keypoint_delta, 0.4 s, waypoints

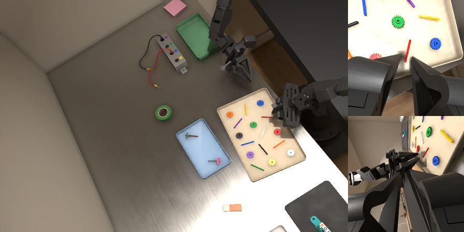R 21 1084 611, 52 22 -82, -30 95 6, 18. L 94 1154 495, -47 88 6, 13 0 99, 18. Camera 1188, -21 89 41, 97 23 0

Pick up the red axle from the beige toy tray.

R500500500500500500500500500 L498519502497498500497498500
